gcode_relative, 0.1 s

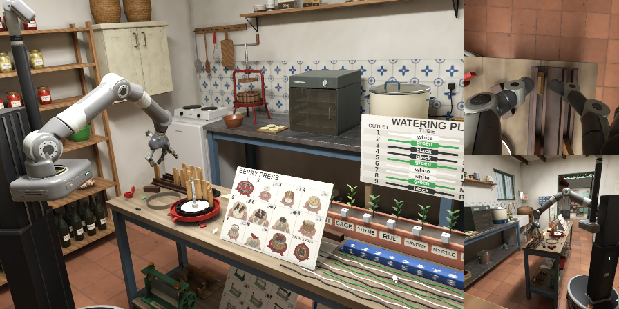R 257 656 133, -32 20 -93, 54 84 0, 22, tips 0 -24 176, 30 124 157, 0 22 178, -30 124 157. Base. Camera 1025 -1343 799, -16 94 -30, 99 14 -8

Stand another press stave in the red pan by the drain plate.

G91 G1 X0.1 Y0.2 Z-8.1 A0.0 B0.0 C0.0 S22.5
